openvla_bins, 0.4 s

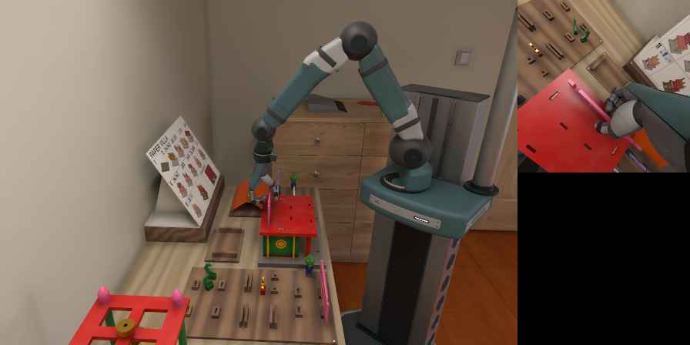R 48 87 1216, 60 73 32, -80 54 27, 8, tips 16 42 123, 23 64 94, 5 66 99. Base. Camera 745, -1 -91 -42

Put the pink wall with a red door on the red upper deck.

125 98 113 128 123 126 21 128 128 128 128 128 128 128 128 128 128 128 128
